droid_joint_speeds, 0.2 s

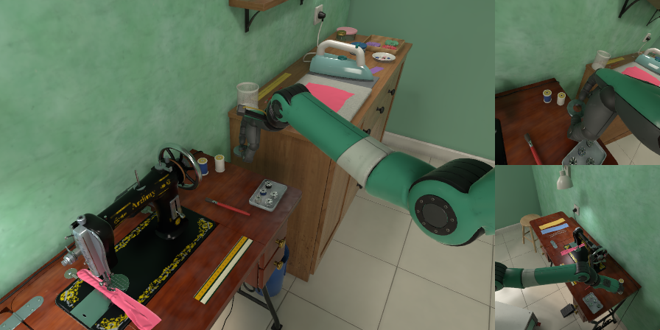R joints -19 36 58 -4 -52 34, 835 285 881, 7 30 -95, 99 -13 4, 26, tips 25 26 134, 25 88 136, 8 56 79. Camera 72 460 1437, 77 -19 -61, -24 -97 0

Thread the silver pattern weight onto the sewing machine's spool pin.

[-0.02, -0.01, 0.52, 0.38, -0.51, -0.58, 0.91, 0.000, 0.000, 0.000, 0.000, 0.000, 0.000, 0.000, 0.000, 0.000]
